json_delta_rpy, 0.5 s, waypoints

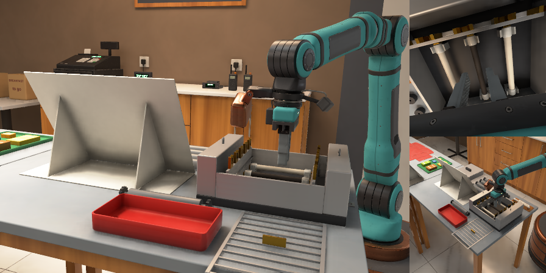R 750 43 72, 0 0 -100, 87 49 0, 30. Camera 1440 533 296, -65 -73 -21, -75 67 3

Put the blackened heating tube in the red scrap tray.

{"arm": {"position": {"x": -0.1, "y": 0.2, "z": -42.5}, "rotation": {"roll": -0.1, "pitch": 0.1, "yaw": 0.3}}}
